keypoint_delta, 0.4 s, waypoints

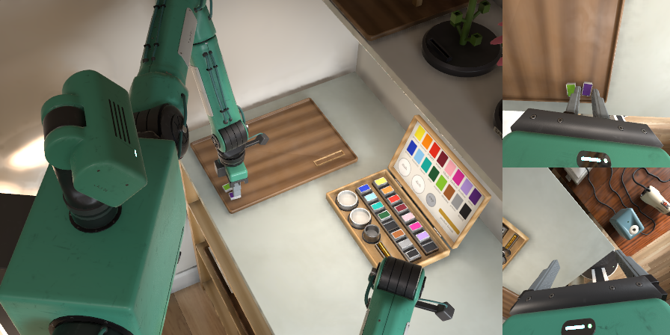R 217 1272 621, 0 100 0, -12 0 -99, 110. L -99 1468 1151, 0 100 -1, 32 -1 -95, 22. Camera 1509, -3 77 64, 100 4 0

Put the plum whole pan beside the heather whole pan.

R500500500 L504514500499500499499500500
